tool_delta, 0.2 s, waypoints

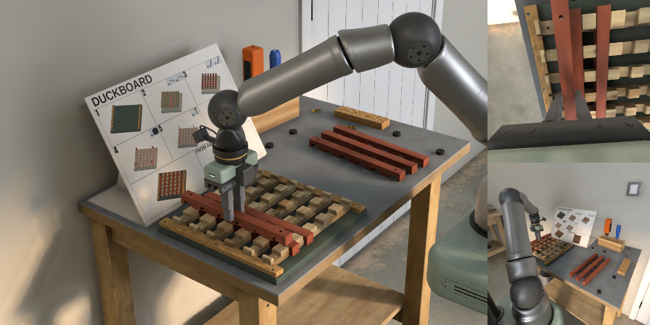R -49 821 1364, 1 100 0, 65 0 76, 21. Base. Camera 897, -2 46 89, 100 4 0

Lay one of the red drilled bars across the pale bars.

R500473501501500500479 B500499500
